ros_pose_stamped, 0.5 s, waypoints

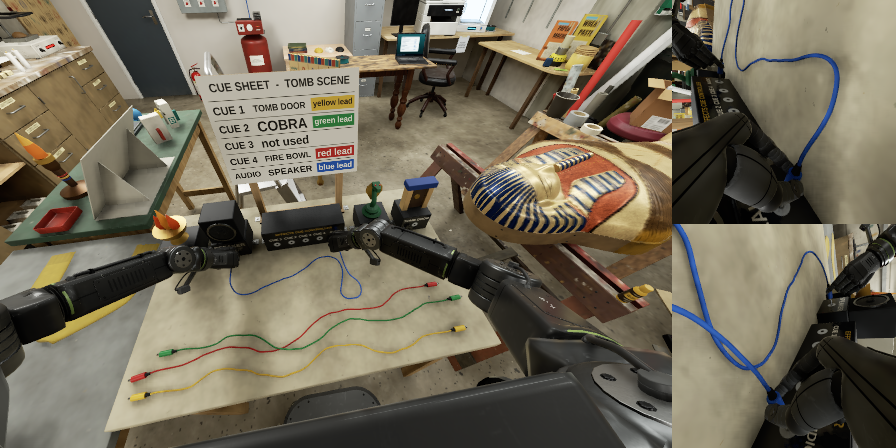R 569 -85 40, 55 -4 -84, -2 100 -6, 3, tips 13 27 105, 13 49 106, 6 37 54, -9 36 48, -19 35 44. L 560 269 40, 54 17 -82, -2 98 19, 3, tips 13 -27 104, 13 -49 106, 6 -37 54, -9 -36 48, -18 -34 44. Base. Camera 131 -11 683, 64 -10 -76, -15 -99 0
right_pose: {position: {x: 0.5693, y: -0.0851, z: 0.0399}, orientation: {x: -0.019, y: 0.958, z: -0.027, w: 0.285}}
right_gripper: {position: 0.0032}
right_thumb: {thumb_x: 0.0127, thumb_y: 0.0274, thumb_z: 0.1045}
right_index: {index_x: 0.0131, index_y: 0.0494, index_z: 0.1058}
right_middle: {middle_x: 0.0057, middle_y: 0.0370, middle_z: 0.0540}
right_ring: {ring_x: -0.0088, ring_y: 0.0356, ring_z: 0.0481}
right_little: {little_x: -0.0186, little_y: 0.0347, little_z: 0.0440}
left_pose: {position: {x: 0.5603, y: 0.2690, z: 0.0396}, orientation: {x: 0.018, y: 0.955, z: 0.093, w: 0.282}}
left_gripper: {position: 0.0034}
left_thumb: {thumb_x: 0.0130, thumb_y: -0.0271, thumb_z: 0.1044}
left_index: {index_x: 0.0131, index_y: -0.0490, index_z: 0.1063}
left_middle: {middle_x: 0.0056, middle_y: -0.0372, middle_z: 0.0539}
left_ring: {ring_x: -0.0085, ring_y: -0.0358, ring_z: 0.0485}
left_little: {little_x: -0.0184, little_y: -0.0342, little_z: 0.0439}
base: {forward: 0.0000, left: 0.0000, turn_left: 0.000}

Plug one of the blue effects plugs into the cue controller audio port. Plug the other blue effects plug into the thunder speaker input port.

right_pose: {position: {x: 0.5740, y: -0.0849, z: 0.0392}, orientation: {x: -0.018, y: 0.958, z: -0.027, w: 0.285}}
right_gripper: {position: 0.0000}
right_thumb: {thumb_x: 0.0147, thumb_y: 0.0454, thumb_z: 0.0985}
right_index: {index_x: 0.0171, index_y: 0.0312, index_z: 0.0977}
right_middle: {middle_x: 0.0057, middle_y: 0.0380, middle_z: 0.0532}
right_ring: {ring_x: -0.0088, ring_y: 0.0356, ring_z: 0.0472}
right_little: {little_x: -0.0177, little_y: 0.0339, little_z: 0.0438}
left_pose: {position: {x: 0.5650, y: 0.2684, z: 0.0397}, orientation: {x: 0.018, y: 0.955, z: 0.093, w: 0.282}}
left_gripper: {position: 0.0000}
left_thumb: {thumb_x: 0.0141, thumb_y: -0.0451, thumb_z: 0.0974}
left_index: {index_x: 0.0161, index_y: -0.0300, index_z: 0.0983}
left_middle: {middle_x: 0.0056, middle_y: -0.0372, middle_z: 0.0531}
left_ring: {ring_x: -0.0086, ring_y: -0.0359, ring_z: 0.0477}
left_little: {little_x: -0.0184, little_y: -0.0352, little_z: 0.0429}
